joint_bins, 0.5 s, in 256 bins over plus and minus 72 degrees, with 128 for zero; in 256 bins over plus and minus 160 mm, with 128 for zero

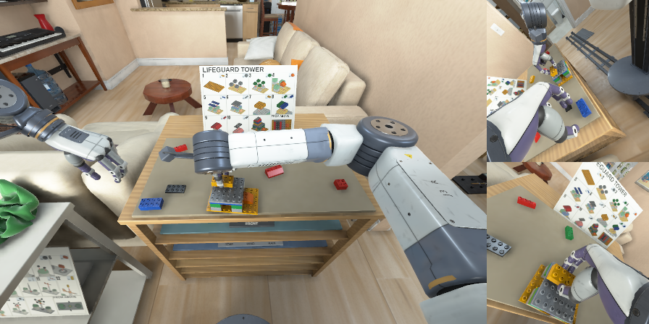R joints 87 10 -89 109 50 -100 99, 485 63 102, 1 0 -100, 100 -8 1, 28, tips 15 24 124, 24 67 126, 6 67 126, -10 42 57, -22 42 52. L joints 67 77 -54 101 122 -89 -65, 438 353 164, 0 0 -100, 0 100 0, 43, tips 15 -18 124, 24 -76 126, 7 -76 125, -10 -41 66, -21 -40 59. Torso joints 607. Base. Head 0 45. Camera 131 0 521, 71 0 -71, 0 -100 0

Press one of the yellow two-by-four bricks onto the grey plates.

128 128 127 128 127 128 129 34 128 128 128 128 128 128 128 128 128 128 128 128 128 128 128 128 128 128 128 128 128 128 113 128 128 128 128 128 128 128 128 128 128 128 128 128 128 128 128 128 128 128 128 128
